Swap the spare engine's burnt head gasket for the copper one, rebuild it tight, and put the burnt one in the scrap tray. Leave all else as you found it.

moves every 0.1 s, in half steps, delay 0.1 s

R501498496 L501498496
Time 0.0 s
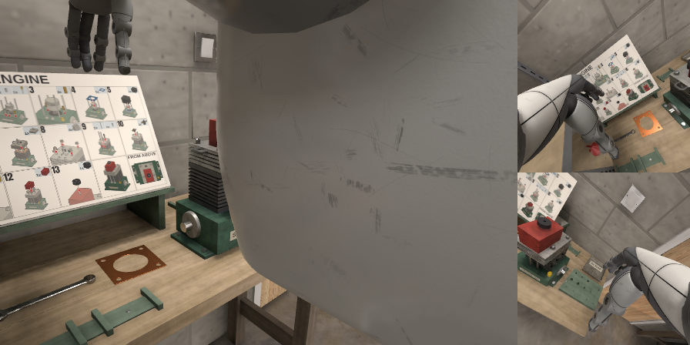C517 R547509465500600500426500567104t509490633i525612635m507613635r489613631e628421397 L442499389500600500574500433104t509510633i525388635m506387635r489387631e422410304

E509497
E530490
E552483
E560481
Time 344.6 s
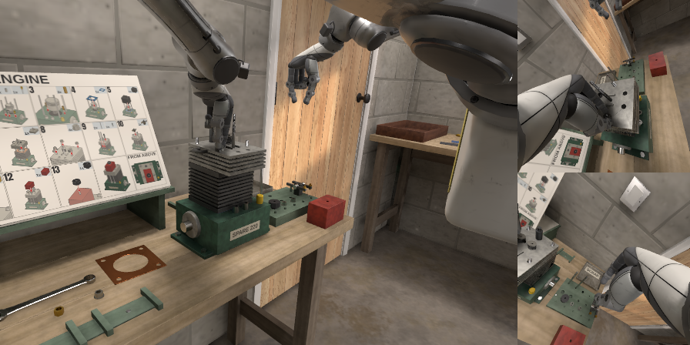C517 R531515480500600500428500569011t515531634i517570635m507547580r489544571e637450480 L483539435500600500483500401003t516463634i517437635m506453580r489457571e453451334

Lt501492498r500500497
L501498499500498500500t501493498m500500497r500500497
L501498499500494500500t501493498i501506498m500500497r500500497
L503500497500468500500t501493498m500500497r500500497
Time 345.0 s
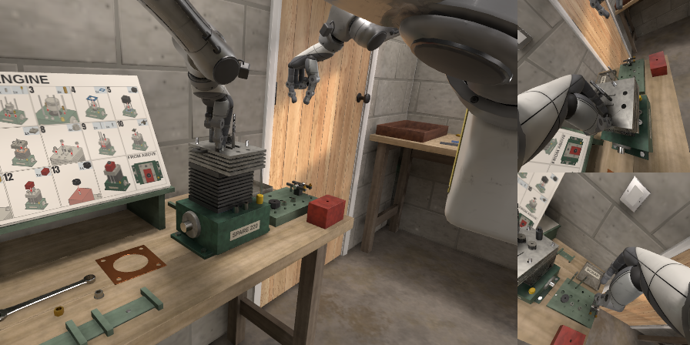C517 R531515480500600500428500569011t515531634i517570635m507547580r489544571e637450480 L482539435500600500484500401002t516462634i517436635m507452576r489457566e453451334

L503500497500430500500t500493498m500500497r500499498e488548508
L501500499501404501500t500493498m500500497r500499498
L501498499501394501500t501492498i501507498m500500497r500499498e513522554
L501498499501394501500t501491498i501508498m500500497r500499498
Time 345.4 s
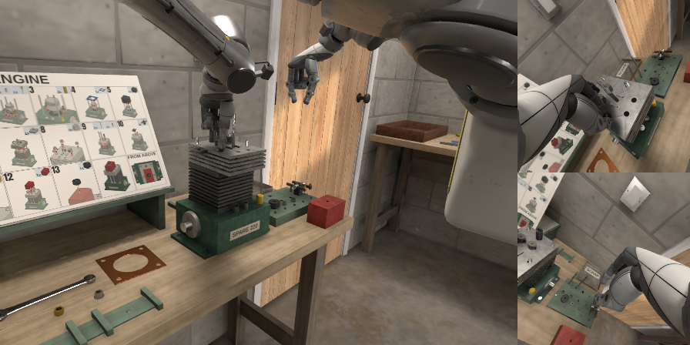C517 R531515480500600500428500569011t515531634i517570635m507547580r489544571e637450480 L482539435501600500536499407001t516462634i518437635m507452572r489456563e451458335

L503498500500394503500t501490497i501509497m500500497r500499498e537494586
L501498499499394501500t501489497i501509497m500499498r500499498
L501498499499394501500t501489497r500499499
L503498497497394503500t501489497r500499499e556502591
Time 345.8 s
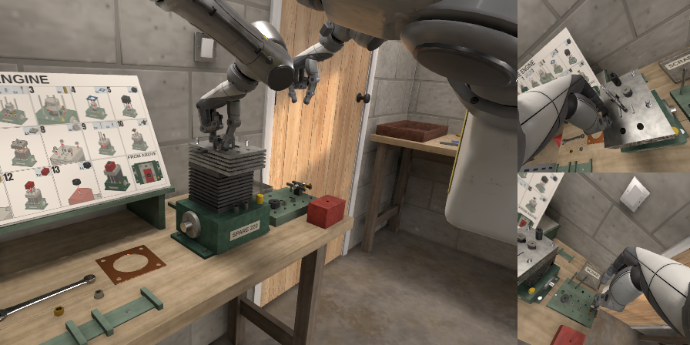C517 R531515480500600500428500569011t515531634i517570635m507547580r489544571e637450480 L482539435502600501591499458001t516462634i517438635m507451568r489454561e457459350

L503498497497396503500t501489497m500500499
L503498497497424503500t500495499i500504499
Lt500501500i500501500m500500501r500501500
L500500497499522501500i500501500m500500501
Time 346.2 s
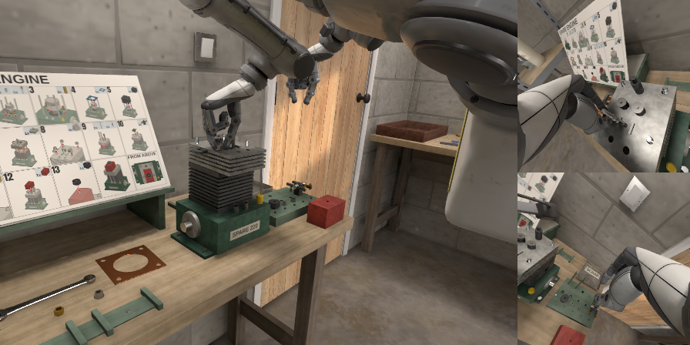C517 R531515480500600500428500569011t515531634i517570635m507547580r489544571e637450480 L483539436500600501598499518002t517462634i517436635m507451568r489454560e466460365

L500500497500570500500t500502500i500500499e471490458
L500498494500598500500i500500499
L502498496500606500500t500502500i500499500
L502498496501606499500t500503500i500498500e450506415
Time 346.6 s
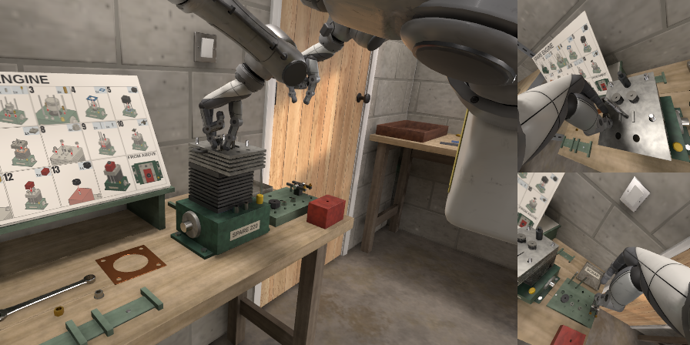C517 R531515480500600500428500569011t515531634i517570635m507547580r489544571e637450480 L483539435500600499595500468005t516464635i517435635m507451569r489455560e462458358

L500500497501606499500
L500498497501606499500m500501503r500501503e460506414
L500500494501606499500r500501506
L500498494503606497500r500501506e483490442
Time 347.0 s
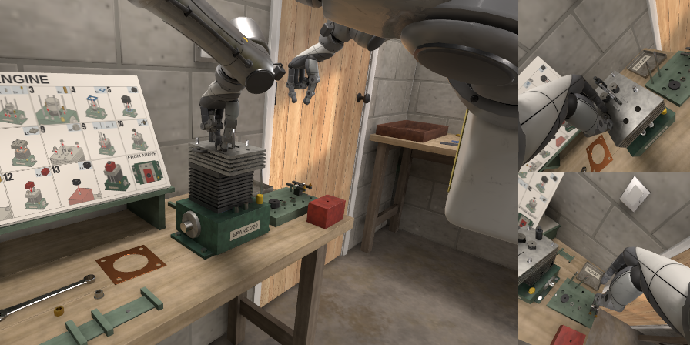C517 R531515480500600500428500569011t515531634i517570635m507547580r489544571e637450480 L483539436499600498545499411008t516467634i517433635m507452570r489455562e453459341

L499500496502604496500t500499500i499498501m500501509r500501507e504454469
L499498499503576497500t501495500i500502501r500501506e517444498
L500498500503530497500i500504500
L499498499t501495500i501506500
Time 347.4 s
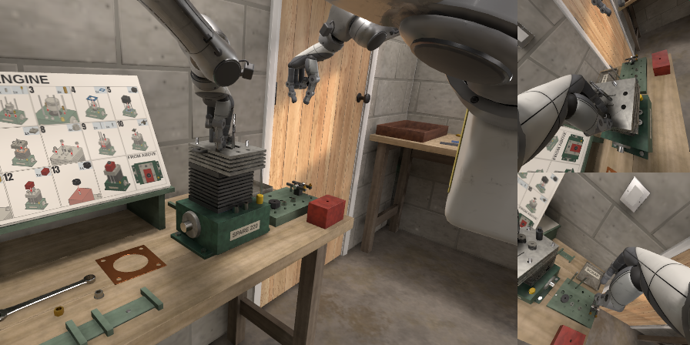C517 R531515480500600500428500569011t515531634i517570635m507547580r489544571e637450480 L483539435499600500485500401005t516464635i517433636m507453579r489457571e453451334

L499498499501504499500t500499500i501506500
L500498497501504499500i500503500
L500500497500496500500t501493498i501504498r500500499
L502502496497468500500t501488497i501508497m500500497r500500497
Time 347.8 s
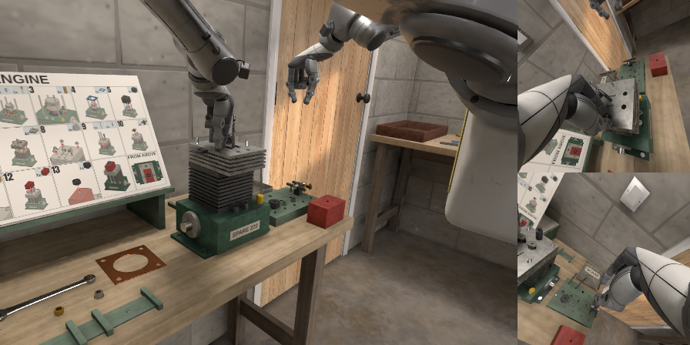C517 R531515480500600500428500569011t515531634i517570635m507547580r489544571e637450480 L483539435500600500484500401003t516464635i517437636m507453580r489457572e453450334

L502500496500430500500t502486496i502511496
L500500497500402500500t501487496m500500496r500500497e495546527
L501500499501394501500t501487496i502512496m500500497r500500497
L503500500501394501500t501488496m500500497r500500497e526506574
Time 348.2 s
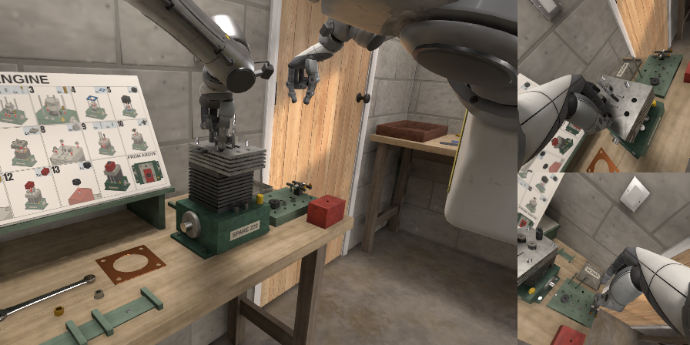C517 R531515480500600500428500569011t515531634i517570635m507547580r489544571e637450480 L482539435501600500545499411000t517462635i518437636m507453575r489457567e452458338

L503500500501394501500t501488496m500500497r500500497
L501500499499394501500e548494595
L501498499497394503500t501487496m500500497r500499497
L501498499497394503500
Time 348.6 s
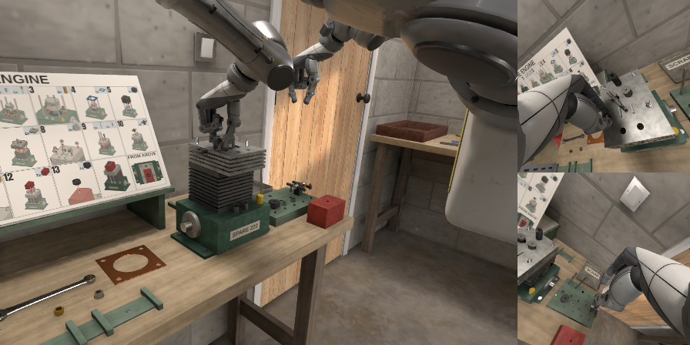C517 R531515480500600500428500569011t515531634i517570635m507547580r489544571e637450480 L482539435501600501591499458001t516462635i518438636m507453573r489457564e458458351

L501498499497396503500t501488496m500500498r500499498e556508582
L503498497499424501500t501494498i501505498r500501500
L503498497499468501500t500500499i500499500m500500501r500501501
L502498496499522501500t500501500
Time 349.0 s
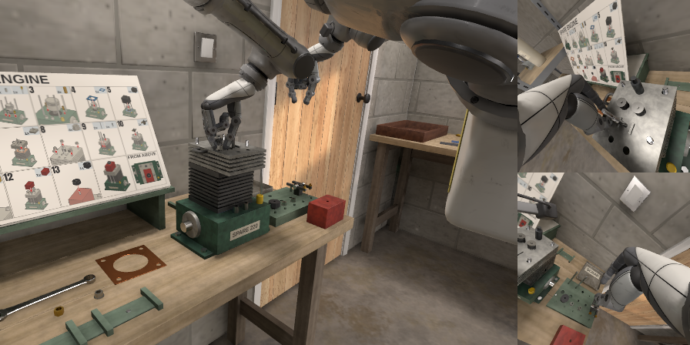C517 R531515480500600500428500569011t515531634i517570635m507547580r489544571e637450480 L483539435500600501598499519001t516462634i518436636m507453570r489456562e467458365

L500498497499570501500t500501500r500500501
L500500497500596500500t500501501i500500499e456494437
L502500496501604499500t500502500i500499499
L502498496501606499500t499504500i499496500
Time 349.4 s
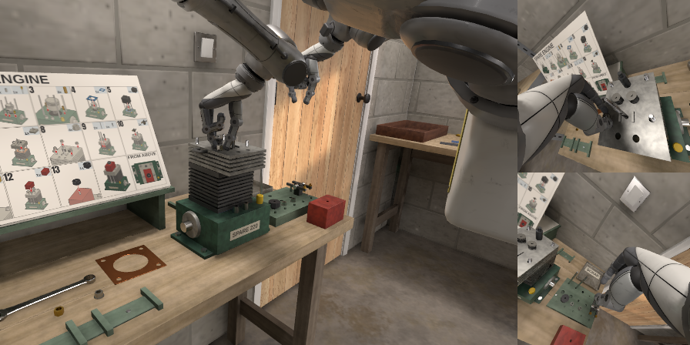C517 R531515480500600500428500569011t515531634i517570635m507547580r489544571e637450480 L483539436500600500595500468004t516464635i518435635m507453572r489457564e463457358

L500498497501606499500t499504500e453508412
L499500496501606499500m500500502r500500501
L500498494501606499500r500500503e470502424
L499500496503604497500m500500502
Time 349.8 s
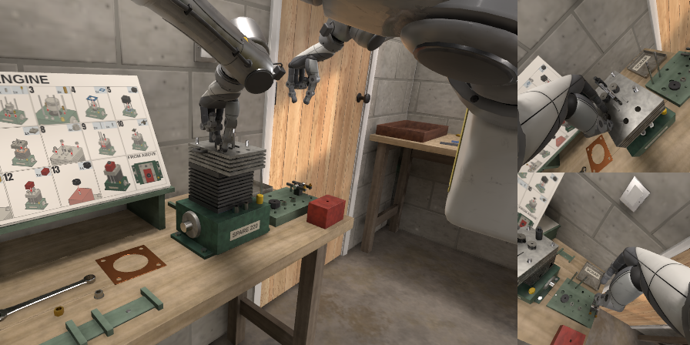C517 R531515480500600500428500569011t515531634i517570635m507547580r489544571e637450480 L483539435499600499546499411009t516468635i517432635m507453573r489457564e453458341

L499500496502604496500m500500502e502462470
L499498499502578496500t501495500i500504500m499500507r500500505
L500498500503532497500t501494500i500505500
Lt501494500i501506500
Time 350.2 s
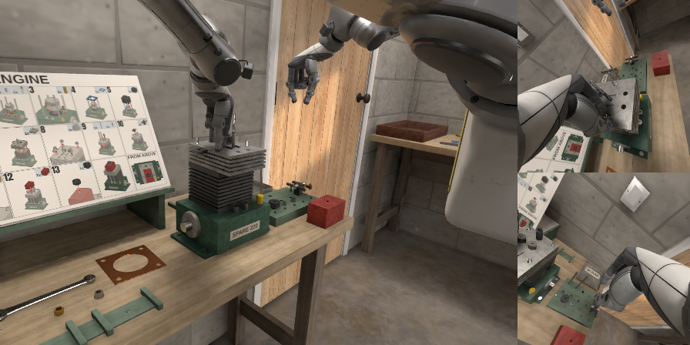C517 R531515480500600500428500569011t515531634i517570635m507547580r489544571e637450480 L483539435500600500485499401006t516465635i517433636m507453578r489457569e453451334

L500498497501502499500t500499500i501505500m500500501
Lt500497499i500502500
L500500497500498500500t501493498i501505498m500500499
L502500496499472501500t501488497i501509497m500500497r500500497
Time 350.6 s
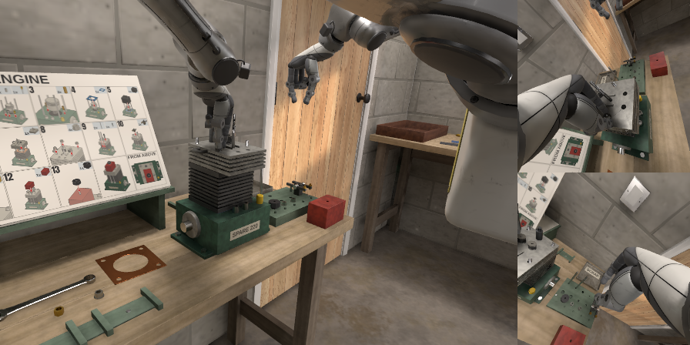C517 R531515480500600500428500569011t515531634i517570635m507547580r489544571e637450480 L483539435500600500484500401003t516464635i517437636m506453580r489457571e453451334

L502500496499432501500t502486496i502511496m500500496
L500500497500404500500t501487496r500500497e495542524
L499500499503396500500t501489496i502512496m500500497r500500497
L499498499501394501500t501490497m500500497r500500497e525510573
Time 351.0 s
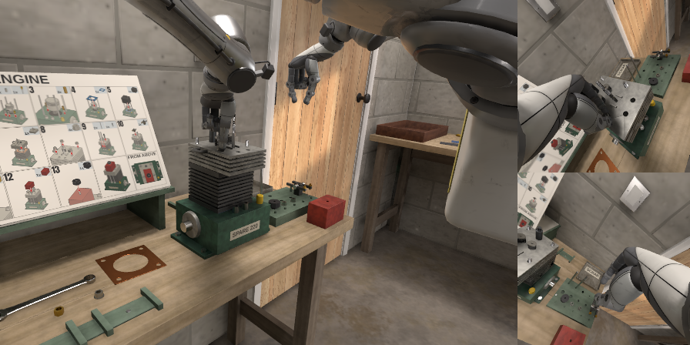C517 R531515480500600500428500569011t515531634i517570635m507547580r489544571e637450480 L483539435501600499534499406000t517461634i518437636m507453576r489457568e451457335

L499498499499394501500t501490497i501511496m500500497r500500497
L500498497499396501500t501490497m500500497r500499497e547494593
L499500496499396501500
L500498494497396503500t501489496m500500497r500499497e554498586
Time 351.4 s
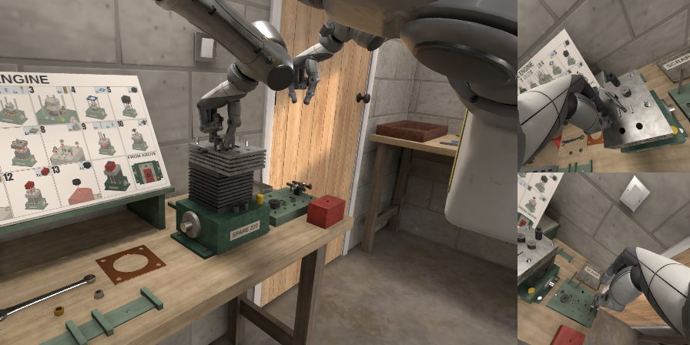C517 R531515480500600500428500569011t515531634i517570635m507547580r489544571e637450480 L483539436501600501590499456000t517462634i518438635m507453572r489456563e457458350

L502498496497394503500
L503498494497420503500t500494498i500505498m500500499r500500499
L503498494t500500501i500501500m500500502r500500502
L503498494499518501500t500501501i500501500
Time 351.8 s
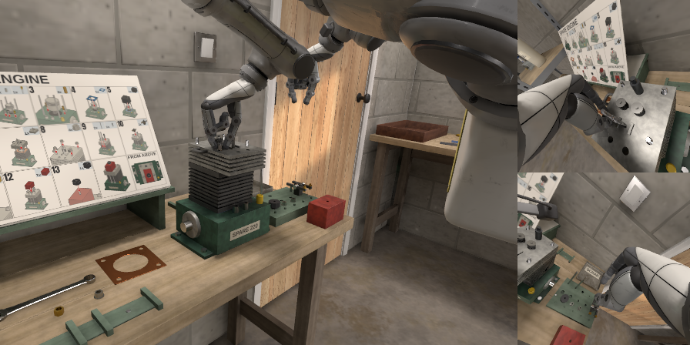C517 R531515480500600500428500569011t515531634i517570635m507547580r489544571e637450480 L482539436500600501598500519001t517462634i518436635m507453570r489455561e467459365

L500498494500568500500t500501500i500501500e474494464
L500498494500574500500t500501499i500500499
L502498496500542500500t500501499
Lt500503499i500497499
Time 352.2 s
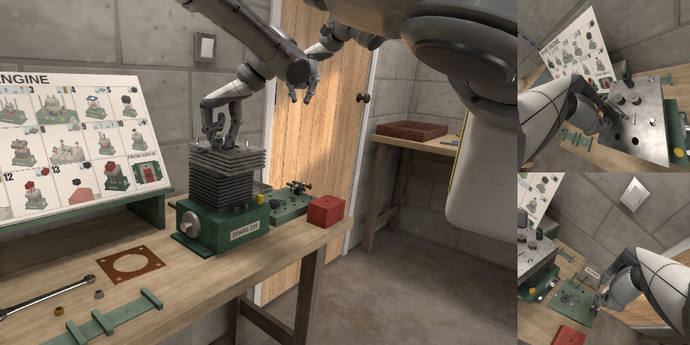C517 R531514479500600500428500569011t515531634i517570635m507547580r489544571e637449480 L482539435499600500598501482004t516464634i518435635m507453572r489455563e463458360

L503500500501504499500t500503500i500496500
Li500497500
Li499499500m500500502r500501503
L499498496500524500500i499500500m500499504r500501505
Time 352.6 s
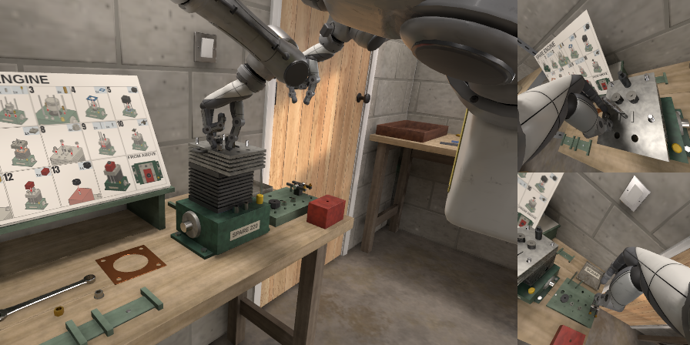C517 R531515480500600500428500569011t515531634i517570635m507547580r489544571e637450480 L483539436500600500598500479009t516467634i518432635m507453573r489455563e463458359

L500498497500564500500m500499504r500501506e470500451
L499498496500594500500m500500502
L499498496501604499500m500500502r500500503e454508414
L499500496500606497500m500500502
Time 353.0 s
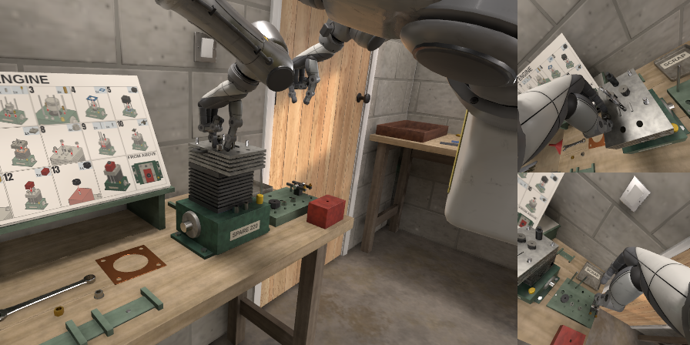C517 R531515480500600500428500569011t515531634i517570635m507547580r489544571e637450480 L483539436499600499577500436009t516467634i517432635m507452577r489457570e457458350

L500498497501606499500m500500502e468502423
L502498496501606499500m500500502
L502500496500604497500
L500498497503582497500t501497500i500501500m500501501e512456492
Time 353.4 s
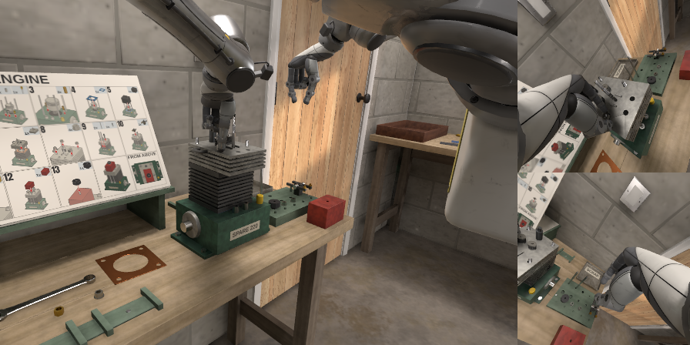C517 R531515480500600500428500569011t515531634i517570635m507547580r489544571e637450480 L483539435499600498511499401009t516467634i517432635m507452579r489456571e451457335

L499496499t501496500i500503500m500501501
Lt501496500
L500498497501502499500t501496500i500503500
Lt500501500i500503500
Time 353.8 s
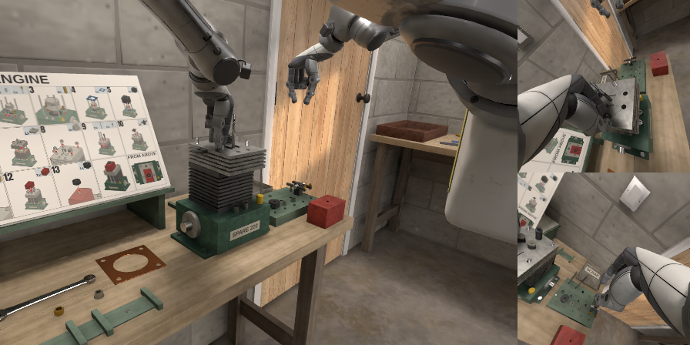C517 R531515480500600500428500569011t515531634i517570635m507547580r489544571e637450480 L483539435500600500485500401004t516464634i517435635m507453580r489456571e453451334

L500498497500498500500i500503501
L501500499499476499500t500497500i500501500
L503502497499438499500t501492498i501505498m500500498r500500499
L502500496500408500500t501488497i501508496m500500496r500500497e492546521
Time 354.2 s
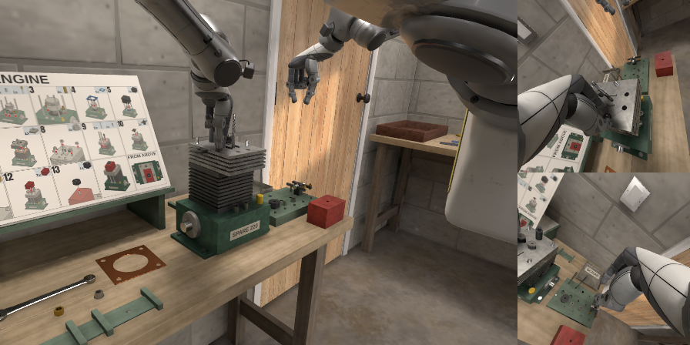C517 R531515480500600500428500569011t515531634i517570635m507547580r489544571e637450480 L483539435501600499496499400003t516464635i517437636m507453580r489456571e452452333

L500498497501396501500t501489496i502509496
L501498499501394501500t501490497i502510497m500500497r500500497e525512573
L501498499500394503500t500491497m500500497r500500497
L501498499500394503500t501490497m500500497r500500497e546492592
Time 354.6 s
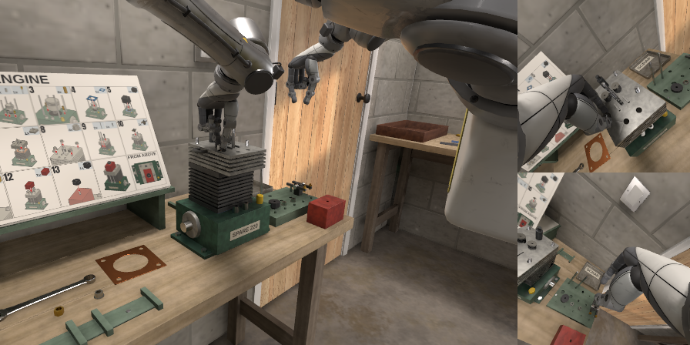C517 R531515480500600500428500569011t515531634i517570635m507547580r489544571e637450480 L483539435501600500565499424000t517462634i518437635m507453576r489456567e453459341

L501498499499394501500t501490497m500500497r500500497
L501498499497394503500t501490497m500500497r500499497
L501498499496394501500e557508586
L503498497497416503500t500494498i500505498r500500499
